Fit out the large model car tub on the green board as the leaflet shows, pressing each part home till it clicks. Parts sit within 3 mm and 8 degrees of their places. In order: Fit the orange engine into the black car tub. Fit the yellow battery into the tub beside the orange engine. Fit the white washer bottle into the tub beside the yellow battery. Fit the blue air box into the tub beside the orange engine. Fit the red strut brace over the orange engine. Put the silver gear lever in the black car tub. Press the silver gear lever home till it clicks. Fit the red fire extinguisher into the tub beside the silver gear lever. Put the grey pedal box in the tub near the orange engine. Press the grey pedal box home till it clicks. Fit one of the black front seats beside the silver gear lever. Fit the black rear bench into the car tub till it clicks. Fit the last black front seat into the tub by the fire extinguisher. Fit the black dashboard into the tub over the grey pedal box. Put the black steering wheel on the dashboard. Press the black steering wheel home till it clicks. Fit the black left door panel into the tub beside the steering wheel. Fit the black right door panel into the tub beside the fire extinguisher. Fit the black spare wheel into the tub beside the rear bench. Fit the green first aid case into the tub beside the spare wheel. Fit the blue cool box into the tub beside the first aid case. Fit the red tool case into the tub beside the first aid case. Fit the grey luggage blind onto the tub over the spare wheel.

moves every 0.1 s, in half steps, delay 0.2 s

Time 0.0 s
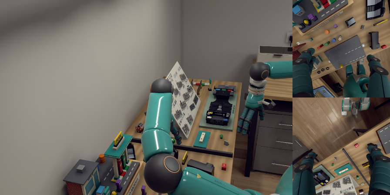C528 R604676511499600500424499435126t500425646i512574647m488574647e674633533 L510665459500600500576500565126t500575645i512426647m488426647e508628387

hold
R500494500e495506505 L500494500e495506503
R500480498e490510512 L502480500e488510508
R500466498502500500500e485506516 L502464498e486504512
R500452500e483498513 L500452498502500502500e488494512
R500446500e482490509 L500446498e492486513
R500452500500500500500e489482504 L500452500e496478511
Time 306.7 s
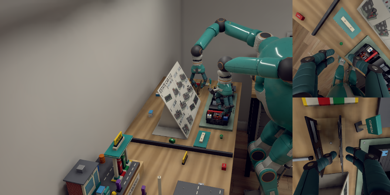C528 R577714692509600496595491469022t500480646i512519647m488519647e621630746 L585686560500600500463500593034t500526645i512475646m488475647e630614503

Rt500506500i500494500m500494500
Rt500506500i500494500m500494500
Rt500506500i500494500m500494500
Rt500506499i500493499m500494499
Rt500505498i500495498m500496498
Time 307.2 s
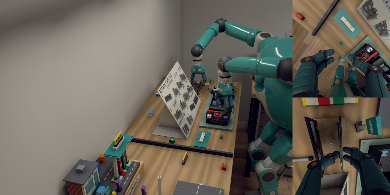C528 R577714692509600496595491469004t500489646i512510647m488510647e621630746 L585686560500600500463500593034t500526645i512475646m488475647e630614503

Rt500514492i500489494m500489494
Rt500523487i500483491m500482491
Rt500525485i500481490m500481490
Ri500481490m500480490
hold
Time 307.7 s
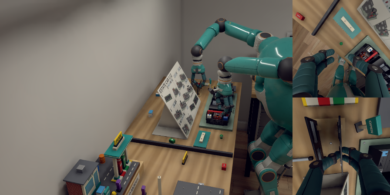C528 R577714692509600496595491469000t500492645i512508646m488507646e621630746 L585686560500600500463500593034t500526645i512475646m488475647e630614503

Rt500523486
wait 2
R500484500
R500468500
R500448498
R503430492
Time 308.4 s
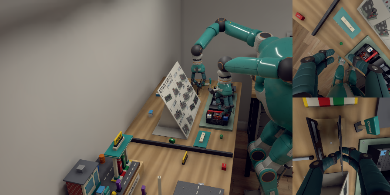C528 R577711692508600496595491469000t500493645i512507646m488507646e622629746 L585686560500600500463500593034t500526645i512475646m488475647e630614503

R512414478
R524410456e500458488
R540430426e485462473
R552456404e471468460 Le499496504
R558482393e459478448
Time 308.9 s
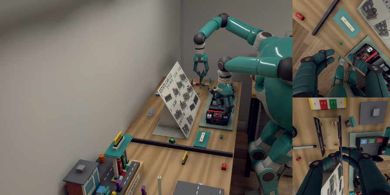C528 R582690682508600496595491469000t500493645i512507646m488507646e622620744 L585686560499600500463500593034t500526645i512475646m488475647e630613503

R558492391500500500500e452482438 Le501510496
R559494387e450482428
R561498389500500500500e450484418
R561498389e452484406
R559498389e457484399
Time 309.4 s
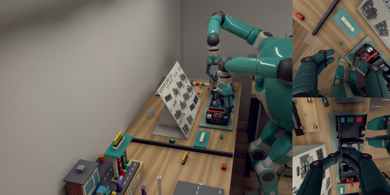C528 R598687652508600497595491469000t500493645i512507646m488507646e609614725 L585686560500600500463500593034t500526645i512475646m488475647e630614502

R559498389e465482388
R558506395e473486389
R543538420e476506408
R527570450
R512580478
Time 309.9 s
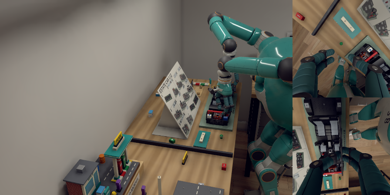C528 R613690624508600497595492469000t500493645i512507646m488507646e600611697 L585686560500600500463500593034t500526645i512475646m488475647e630614503

R503570494
R500550502
R500532502
R500518500
R500510500
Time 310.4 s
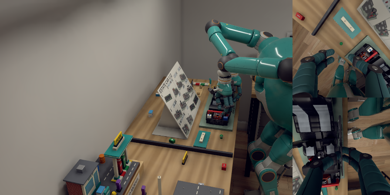C528 R615706621508600497595491469000t500493645i512507646m488507646e596621691 L585686560500600500463500593034t500526645i512475646m488475647e630615502

hold
hold
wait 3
R493510503
R487520504e498508500
R489524502
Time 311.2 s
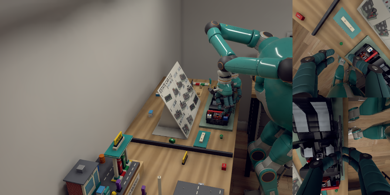C528 R614708621508600497595491469000t500493645i512507646m488507646e595622691 L585686560500600500463500593034t500526645i512475646m488475647e630615502

R496518501
R500512500
R500508500
hold
hold
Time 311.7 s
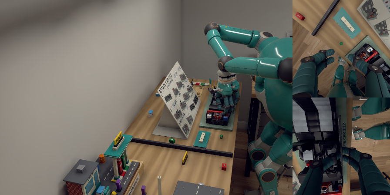C528 R613712621508600497595491469000t500493644i512507646m488507646e595624691 L585686560500600500463500593034t500526645i512475646m488475647e630615502

R500506500502500500500
hold
hold
R502502502
R502500500
R502500500
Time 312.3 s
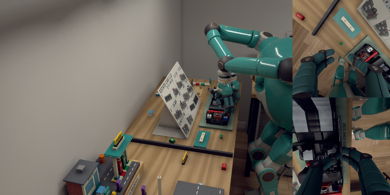C528 R613712621508600497595492469000t500493644i512507646m488507646e595624690 L585686560500600500463500593034t500526645i512475646m488475647e630615502

hold
R502502500
R500504500
R500504500
hold
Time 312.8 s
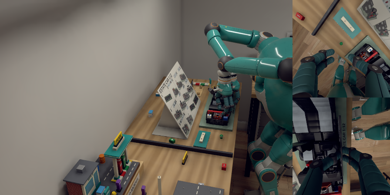C528 R613712621508600497595492469000t500493644i512507646m488507646e595624690 L585686560500600500463500593034t500526645i512475646m488475647e630615502

hold
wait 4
R502508500
R502512500
R502516500
R502518502
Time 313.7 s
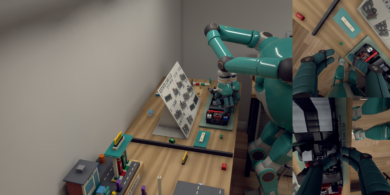C528 R613713621508600497595492469000t500493644i512507646m488507646e595625690 L585686560500600500463500593034t500526645i512475646m488475647e630615502

R502518502
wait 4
R502508502
R502502502
R502498500
R502496500
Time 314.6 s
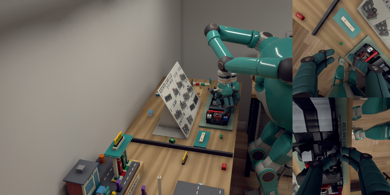C528 R613713621508600497595492469000t500493644i512507646m488507646e594625690 L585686560500600500463500593034t500526645i512475646m488475647e630615502

R502496500
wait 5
Rt500518490i500485493m500485493
Rt500506497i500495498m500495498
Rt500499500i500501500m500501500
Rt500498500i500502500m500502500
Rt500497500i500503500m500503500
Rt500497500i500504500m500504500
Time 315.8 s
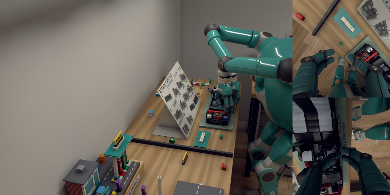C528 R613713621508600497595492469001t500490645i512508646m488508646e595625690 L585686560500600500463500593034t500526645i512475646m488475647e630615502

Rt500491500i500509500m500509500
hold
Rm500507500
Ri500503500
hold
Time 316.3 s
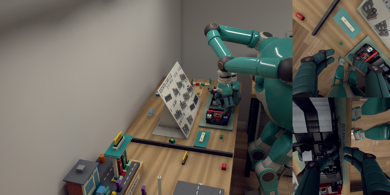C528 R613713621508600497595492469018t500482645i512517646m488516646e595625690 L585686560500600500463500593034t500526645i512475646m488475647e630615502

Ri500501500
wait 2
R500482500
R500462500e509470508
R498442502
R495430505500506500500
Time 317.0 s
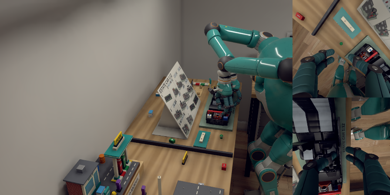C528 R613709621508600497595492469022t500480645i512519646m488519646e595622691 L585686560500600500463500593034t500526645i512475646m488475647e630614502

R484438523502532500500
R467454545506558503500
R457476559506574503500e522468557
R454490563506582503500e526470558
R454494565506584503500
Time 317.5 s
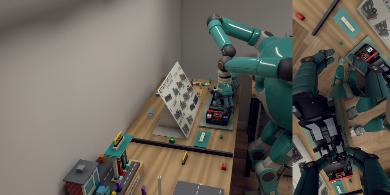C528 R607695630505600497577494436022t500480645i512519646m488519646e601612702 L585686560500600500463500593034t500526645i512475646m488475647e630614503

R452496564506582503500
R452496564506584503500
R452496564503584505500e528486548
R454496565503584507500e529484542
R454496563503584505500e526490537
